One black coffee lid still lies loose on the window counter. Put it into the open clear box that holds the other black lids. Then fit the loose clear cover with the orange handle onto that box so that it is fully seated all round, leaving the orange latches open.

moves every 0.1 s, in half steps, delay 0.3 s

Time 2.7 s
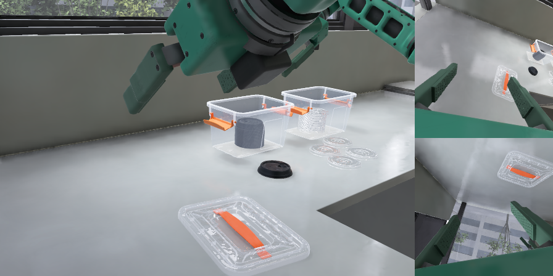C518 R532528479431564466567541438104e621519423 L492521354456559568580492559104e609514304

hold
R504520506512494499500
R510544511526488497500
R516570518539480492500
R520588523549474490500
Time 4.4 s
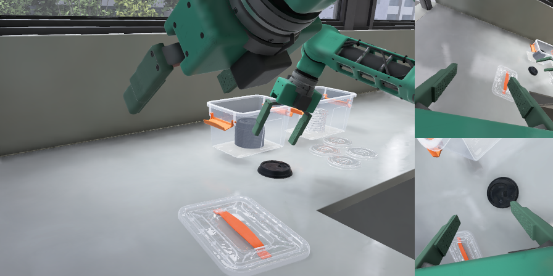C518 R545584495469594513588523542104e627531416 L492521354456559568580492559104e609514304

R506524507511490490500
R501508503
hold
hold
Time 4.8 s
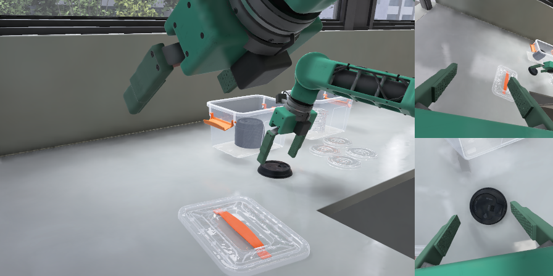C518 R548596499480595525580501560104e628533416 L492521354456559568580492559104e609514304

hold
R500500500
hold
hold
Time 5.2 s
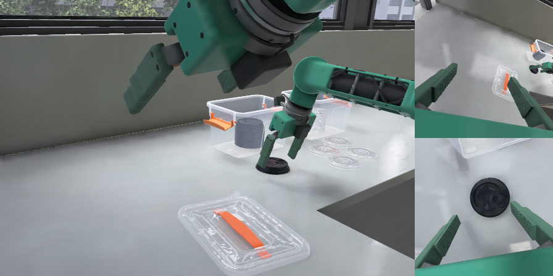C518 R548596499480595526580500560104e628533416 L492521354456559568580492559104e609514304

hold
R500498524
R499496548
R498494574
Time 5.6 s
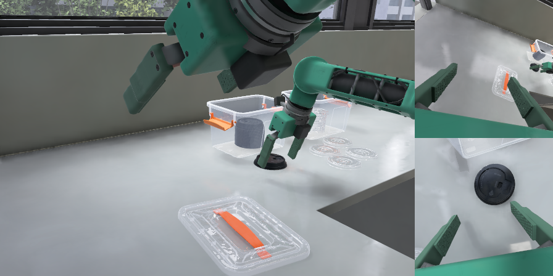C518 R548596499480595526580500560104e628533416 L492521354456559568580492559104e609514304

R498502581
R494520559
R492538532
R493542510
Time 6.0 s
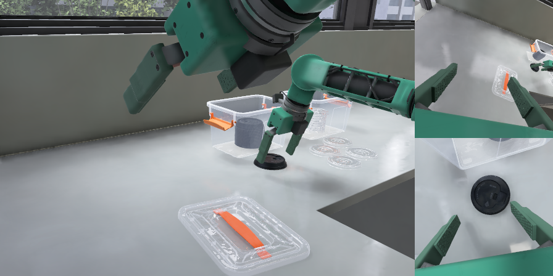C518 R548596510480595526580500560104e621533423 L492521354456559568580492559104e609514304

R495532506500500500483
R496520505
hold
hold
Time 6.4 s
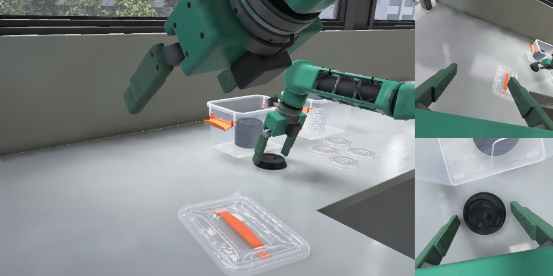C518 R546602516480595526580500560104e618534427 L492521354456559568580492559104e609514304

hold
R500502500
R501504498
hold
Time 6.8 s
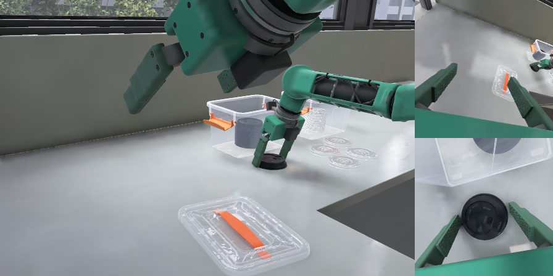C518 R546604517480595526580500560094e617534427 L492521354456559568580492559104e609514304

hold
R502508496500500500497
R502508496500500500496
R502508496498500499509
hold
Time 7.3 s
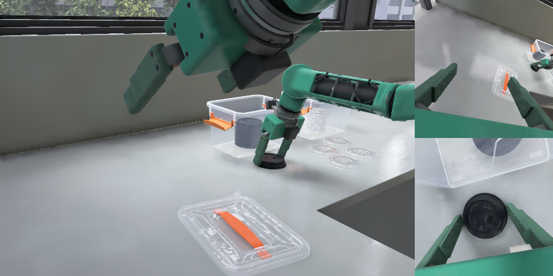C518 R546603517480594526580500560087e617534427 L492521354456559568580492559104e609514304

hold
R507482486500500500490
R509454476500500500510
R508416479
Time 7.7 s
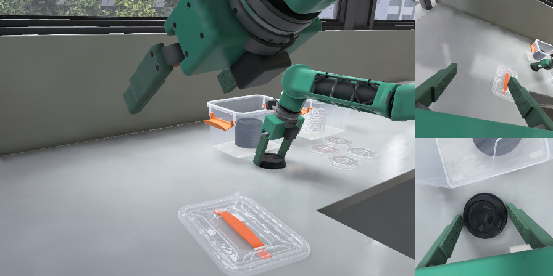C518 R546603517480595526580500560087e617534428 L492521354456559568580492559104e609514304

R502392492
R499396502500500500503
R500444500
R502486501498500499500
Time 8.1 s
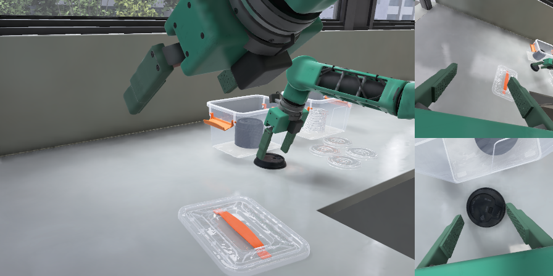C518 R547592514480594526580500560080e620532424 L492521354456559568580492559104e609514304

hold
R499498502
hold
hold
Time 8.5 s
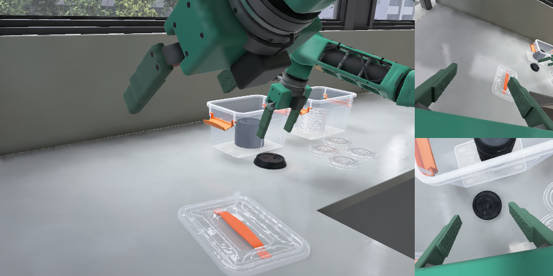C518 R547582514480595526580500560096e619531425 L492521354456559568580492559104e609514304

R501522503500500500518
R502548505
R504572506
R500576509
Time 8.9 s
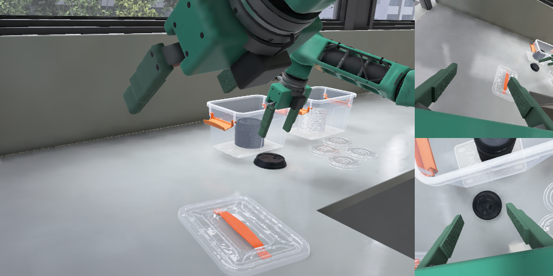C518 R547582514480595526580500560086e619531425 L492521354456559568580492559104e609514304

R498568510
R495550511
R493534510
R494524508
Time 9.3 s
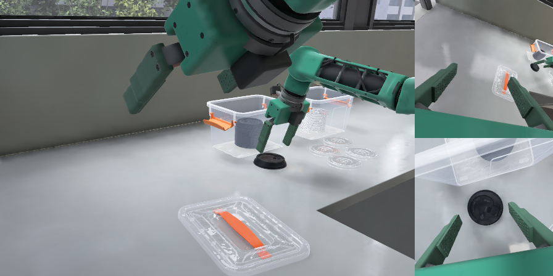C518 R547596515481595526580500560104e619533426 L492521354456559568580492559104e609514304

R496516505
R499510502500500500483
R500506500
R500504500
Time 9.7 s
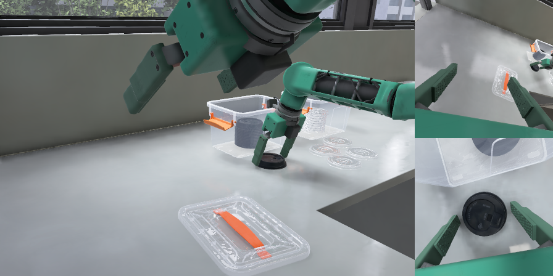C518 R546603517480595526580500560104e617533428 L492521354456559568580492559104e609514304

hold
hold
hold
hold
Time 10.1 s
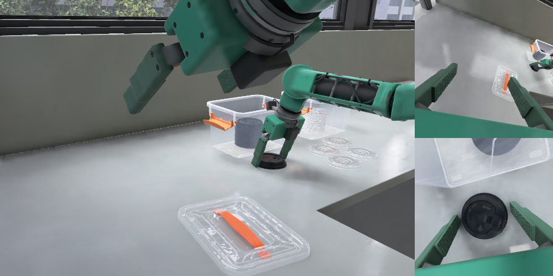C518 R546604518481595526580500560094e617533428 L492521354456559568580492559104e609514304

hold
hold
hold
R501504498500500500511
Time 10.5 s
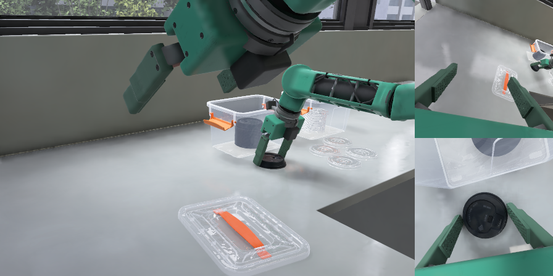C518 R546604518480595526580500560088e617533428 L492521354456559568580492559104e609514304

hold
hold
hold
hold
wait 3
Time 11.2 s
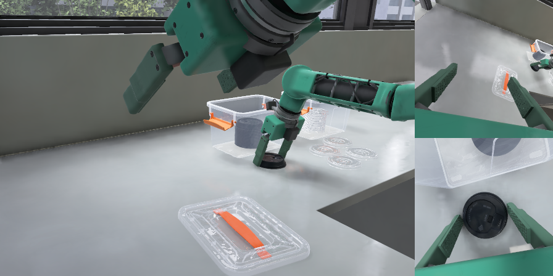C518 R546604518480595526580500560095e617533428 L492521354456559568580492559104e609514304

R498504499
R496504503
R496506503
hold
R496508503500502500490
R496510503500502500490
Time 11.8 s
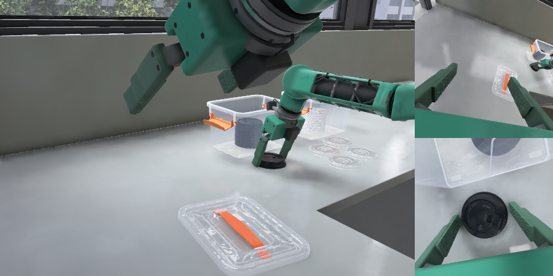C518 R546604518480595526580500561098e617533428 L492521354456559568580492559104e609514304

R496510503502500501488
hold
hold
hold
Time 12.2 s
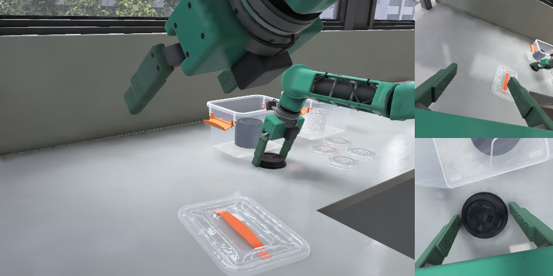C518 R546604518481595525580500560098e617533428 L492521354456559568580492559104e609514304

hold
hold
R500502500
hold
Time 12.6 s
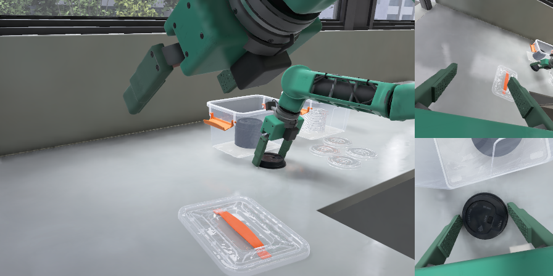C518 R546603518480595526580500561088e617533428 L492521354456559568580492559104e609514304

hold
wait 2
R500500500500500500513
R500498500
R499498502
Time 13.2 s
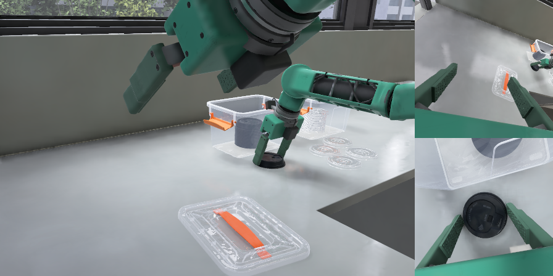C518 R546603518480595526580500560087e617533428 L492521354456559568580492559104e609514304

hold
R497502505
R497504505
R498504504
R497502501
hold
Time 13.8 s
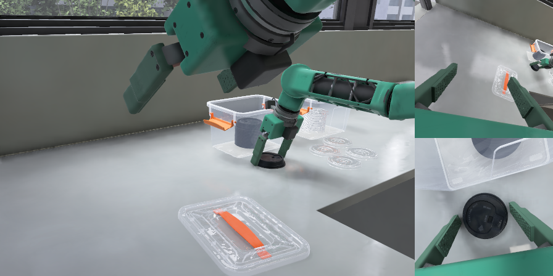C518 R545604519480595526580500560100e616533429 L492521354456559568580492559104e609514304

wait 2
R497502501
R499502502500500500487
hold
R499502502
hold
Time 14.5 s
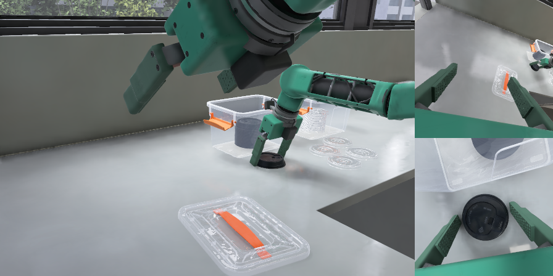C518 R545604519481595526580500560100e616533429 L492521354456559568580492559104e609514304

hold
hold
hold
hold
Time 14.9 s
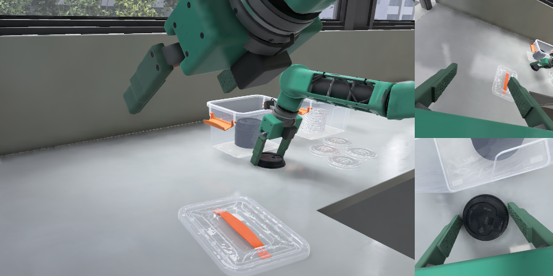C518 R545604520480595526580500560091e616533430 L492521354456559568580492559104e609514304

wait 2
R507486490
R516466481
R524442478
R528428478
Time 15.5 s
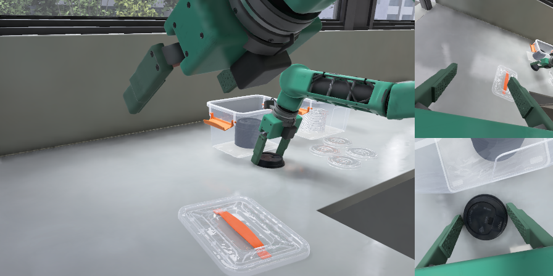C518 R545603520480595526580500560088e616533429 L492521354456559568580492559104e609515304

R528410482
R526398488
R518390500
R507390512
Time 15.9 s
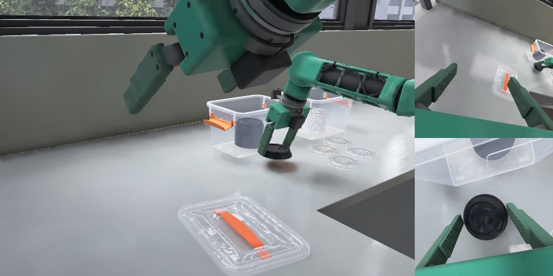C518 R550591515480594526580500560088e621532423 L492521354456559568580492559104e609514304

R494400537
R483418560
R474450585
R465478598
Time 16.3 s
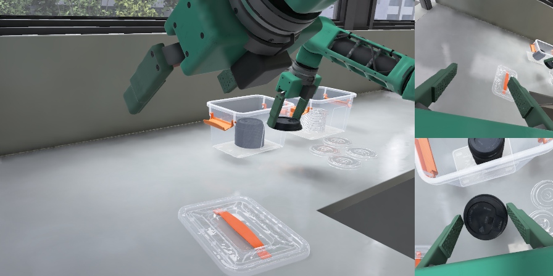C518 R553569515480594526580500560088e619529426 L492521354456559568580492559104e609514304

R462494604500498500500
R462498599
R469498585
R478500561
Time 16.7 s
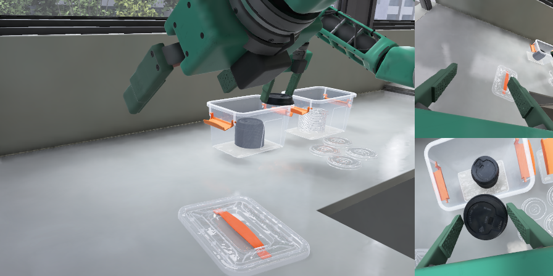C518 R547560533480595526580500561088e608524443 L492521354456559568580492559104e609514304

R489500532
R495502511
hold
hold
